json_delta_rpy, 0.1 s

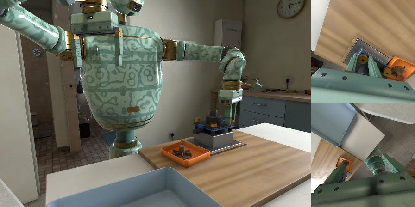R 413 -190 337, 0 0 -100, -64 -77 0, 110. L 439 288 118, 0 1 -100, 36 -93 0, 30. Base. Camera 946 -285 309, -88 44 -17, 45 89 -2

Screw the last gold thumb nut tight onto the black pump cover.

{"left": {"position": {"x": 0.5, "y": -0.3, "z": -0.3}, "rotation": {"roll": 0.0, "pitch": -0.2, "yaw": 11.6}}}
